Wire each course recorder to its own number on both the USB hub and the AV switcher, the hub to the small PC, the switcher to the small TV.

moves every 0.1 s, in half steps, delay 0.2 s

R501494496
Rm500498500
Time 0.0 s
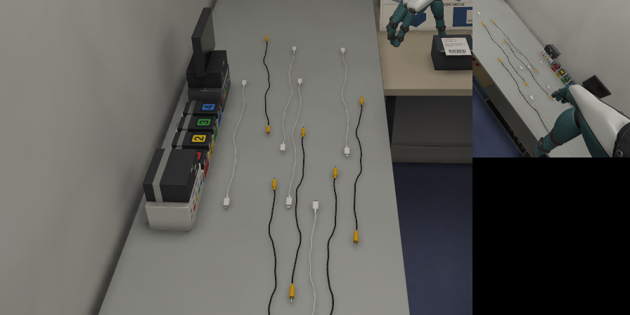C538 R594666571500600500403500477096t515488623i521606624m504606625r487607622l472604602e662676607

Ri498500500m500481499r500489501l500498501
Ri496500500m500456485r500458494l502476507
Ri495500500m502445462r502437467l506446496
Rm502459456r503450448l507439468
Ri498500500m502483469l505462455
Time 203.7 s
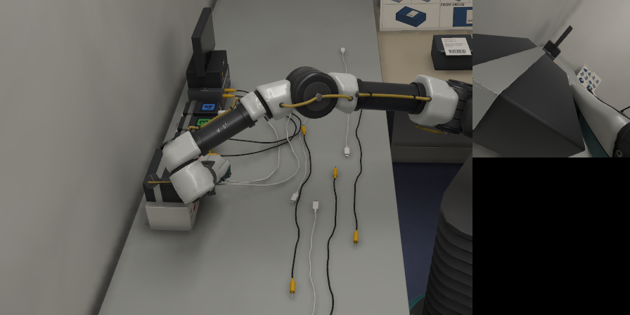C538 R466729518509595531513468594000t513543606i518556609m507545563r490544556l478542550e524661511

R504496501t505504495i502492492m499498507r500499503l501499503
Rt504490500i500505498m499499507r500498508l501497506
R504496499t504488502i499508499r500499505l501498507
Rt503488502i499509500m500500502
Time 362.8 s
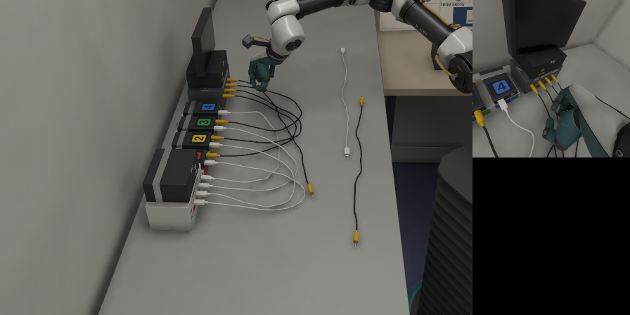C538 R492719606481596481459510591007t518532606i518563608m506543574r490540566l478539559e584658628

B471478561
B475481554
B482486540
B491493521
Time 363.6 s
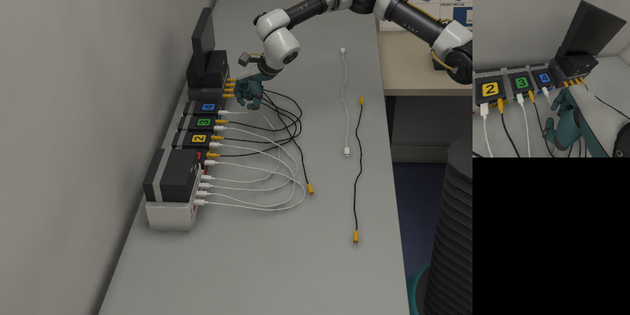C538 R487719582485596477440510579007t518532606i518563608m506543574r490540566l478539559e570657625

B468485562
B468485562
B473488552
B482492536
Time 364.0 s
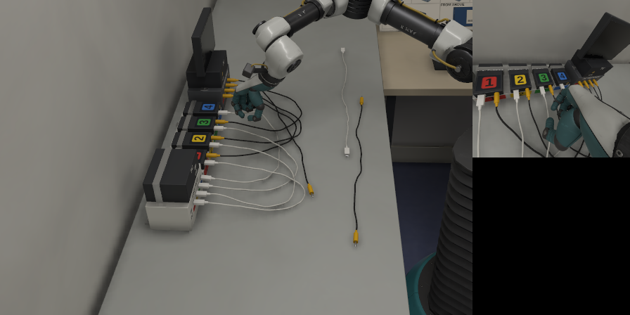C538 R488719568489596474429510569007t518532606i518563608m506543574r490540566l478539559e564658621

B492497516
hold
hold
hold
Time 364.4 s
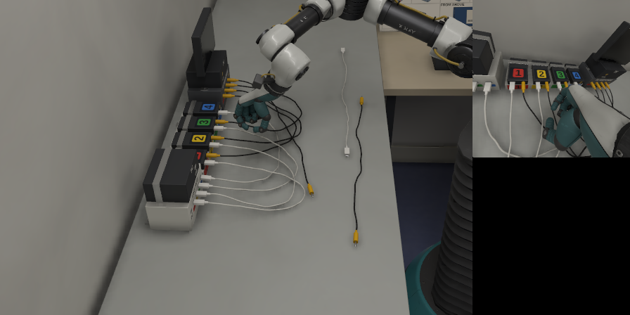C538 R490719558491596474423510563007t518532606i518563608m506543574r490540566l478539559e561657618

hold
hold
hold
hold
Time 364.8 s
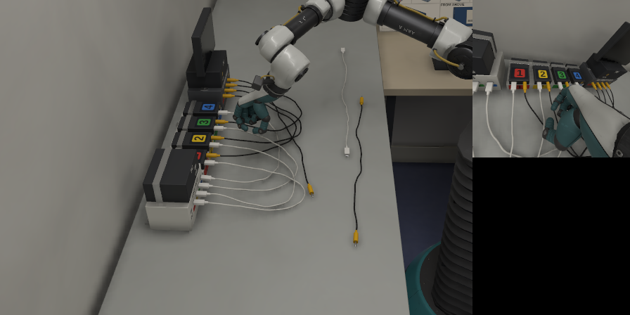C538 R490719558491596474423510563007t518532606i518563608m506543574r490540566l478539559e561658618

hold
R522500484502486501500
R545506466506472502500
R566514446508456502500
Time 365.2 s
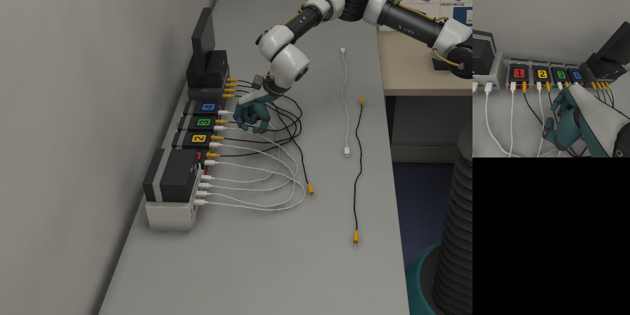C538 R492720556493596474419509558007t518532606i518563608m506543574r490540566l478539559e562658618

R578518435510448501500
R586520429511442504500
R588524428511440504500
R587528427509440505500
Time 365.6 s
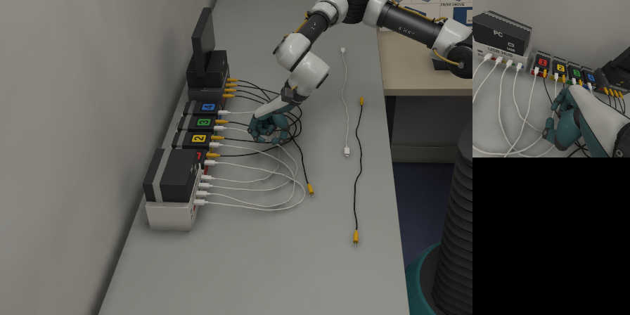C538 R508724543499598480404504527007t518532606i518563608m506543574r490540566l478539559e562659619

R581530432508444507500
R566532444506456506500
R549532459503468503500
R526522477500484500500
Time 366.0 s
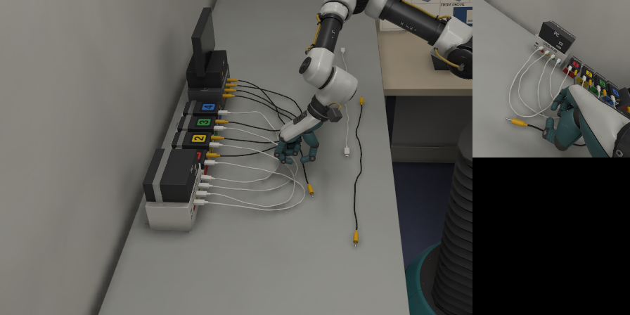C538 R521730532501599486400500495007t518532606i518563608m506543574r490540566l478539559e562647610

hold
hold
R502496501499500502500
hold
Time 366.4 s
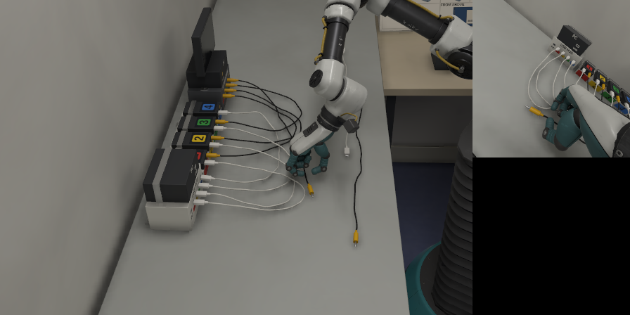C538 R524733529502599486401500488007t518532606i518563608m506543574r490540566l478539559e562644606

hold
R505510491
R509522484501500498500
R510532482
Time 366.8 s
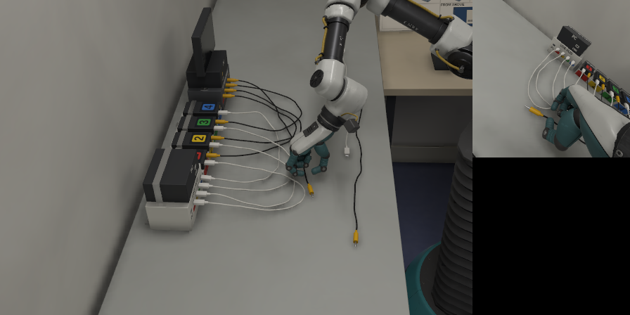C538 R524734529501599486401500488007t518532606i518563608m506543574r490540566l478539559e562643604

R508530488
R506520496
hold
R504500499500498500500
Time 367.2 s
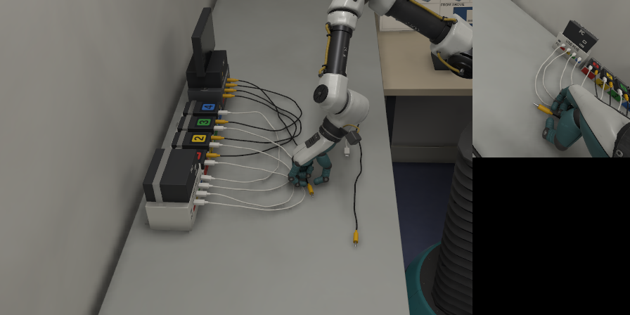C538 R525740526502599486401500488007t518532606i518563607m506543574r490540566l478539559e562638593

hold
Ri500499501
Rt500505501i500496501
R502500501t500505500
Rt500504500i501495500
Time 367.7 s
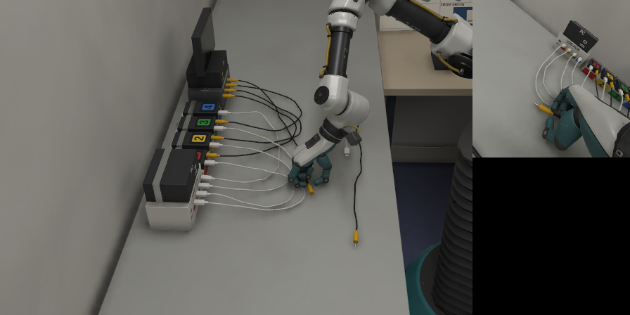C538 R525740526502599486401500487006t518532606i518563607m506543574r490540566l478539559e562638593

Ri501495500
Ri501495500
Rt500501500i500495500
Rt500496500i500495500
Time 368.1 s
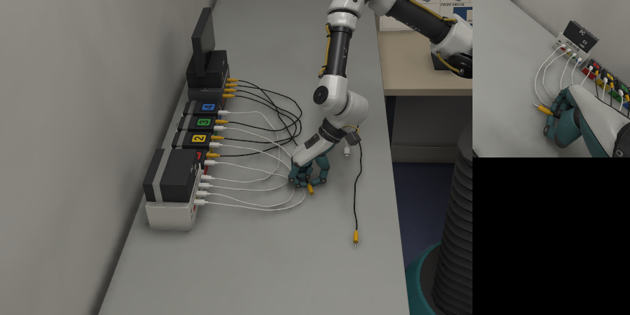C538 R525740526502599486401500487000t518536606i519559608m506543574r490540566l478539559e562638593

Rt500498500i499500500
Rt500502499i500498499m500500499r500500499l501500499
Rt500504500i500500501m500500501r500500501l501500500
Rt500504500i500501501r500500501
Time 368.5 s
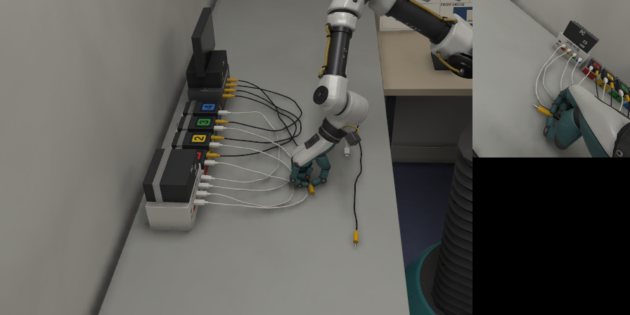C538 R525740526502599486401500487000t518535606i519556607m506543574r490540566l478539559e562638593

Rt500501501m500500501
Rt500503498i500497499m500500499r500500499
Rt501507496i501492497m500500497r500500497l500500498
Rt501510494i502489495
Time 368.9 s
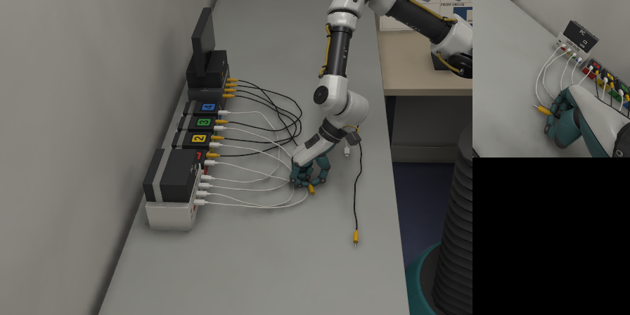C538 R525740526502599486401500487000t518538607i519556607m506543575r490540566l479539559e562638593

R504500501t501507496i502492496m500500497r500500497l501500497
R502500501t501508496i502491496m500500497r500500497
Rt501509495i501491495m500500497r500500497l501501497
R501500498i500490495m500500497r500500497
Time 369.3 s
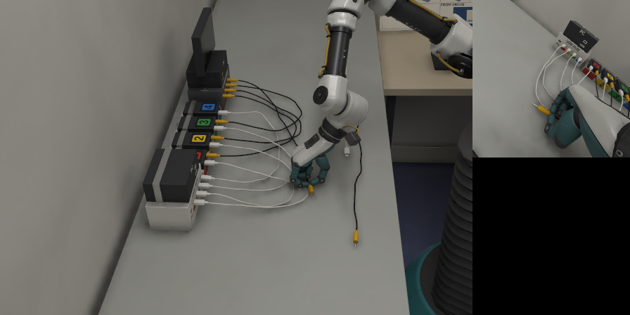C538 R524740526502599486401500487000t518539606i520555607m506543570r490540562l479539556e562638593

Rt501510494m500500497r500500497l500500498
Rm500500497r500501497l500500498
hold
Rm500500497r500501498l500501498
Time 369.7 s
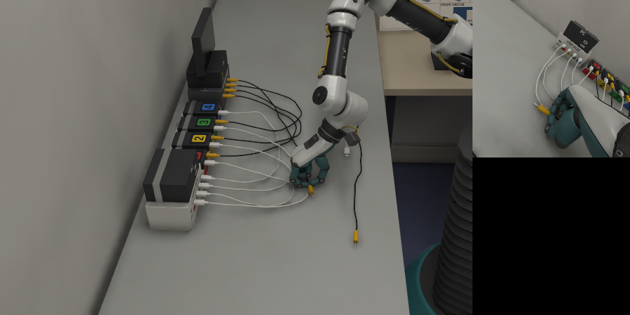C538 R524740526502599486401500487000t518539606i519554607m506543567r490540559l479539554e562638593

hold
hold
Rm500501499r499501499l500501499
hold
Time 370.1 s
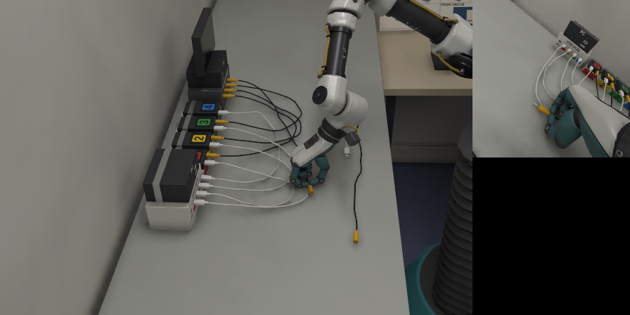C538 R524740526502599486401500487000t518539606i519554607m506544563r490542556l478541551e562638593

R501500503t502515491i503486491m500501500r499502500l500501500
R501494503t502516490i503485490m500500501r500501501l500500501
R502488501t502517489m500500502l500500502
R502480501i503484489m500500502r500500501
R504472501t503518489i504483488m500500502
R504468501
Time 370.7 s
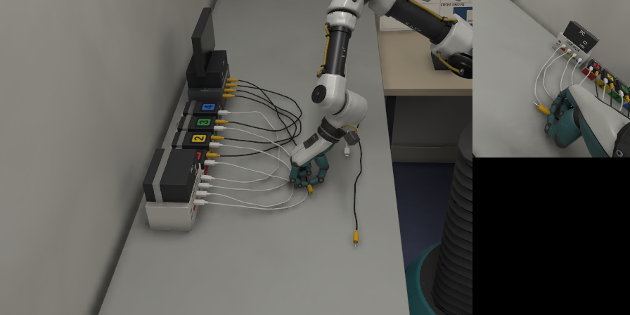C538 R524739526502599487401500487000t518540606i519554608m506544565r490542558l478541553e562638594

R504472499t503519487i504482486
hold
Rt503520486i505480485
R502496501
